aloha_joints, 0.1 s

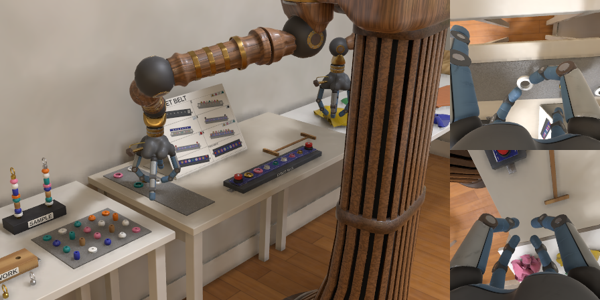R joints 107 90 -122 137 65 -68 103, 318 -496 146, 0 0 -100, 37 -93 0, 42, tips 0 -31 179, 31 1 179, 0 31 179, -31 0 179. L joints 62 82 -121 108 71 -63 -92, 576 351 55, 0 0 -100, 81 58 0, 29, tips 0 25 162, 133 0 168, 0 -23 162, -130 0 170. Torso joints 480. Base. Camera -725 1727 942, 55 -75 -38, -81 -59 1
[1.084, 1.433, -2.114, 1.878, 1.239, -1.106, -1.606, 0.15, 0.000, 0.025, 0.162, 0.133, 0.000, 0.168, 0.000, -0.023, 0.162, -0.130, 0.000, 0.170, 1.869, 1.575, -2.134, 2.392, 1.136, -1.195, 1.799, 0.21, 0.000, -0.031, 0.179, 0.031, 0.001, 0.179, 0.000, 0.031, 0.179, -0.031, 0.000, 0.179, 0.480, 0.000, 0.000, 0.000]

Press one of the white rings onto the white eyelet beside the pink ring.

[1.155, 1.467, -2.139, 2.021, 1.198, -1.119, -1.535, 0.07, 0.000, 0.019, 0.159, 0.125, 0.000, 0.173, 0.000, -0.015, 0.157, -0.131, 0.000, 0.169, 1.868, 1.575, -2.133, 2.393, 1.136, -1.196, 1.799, 0.21, 0.000, -0.030, 0.178, 0.031, 0.001, 0.179, 0.000, 0.031, 0.179, -0.030, 0.000, 0.179, 0.480, 0.000, 0.000, 0.000]
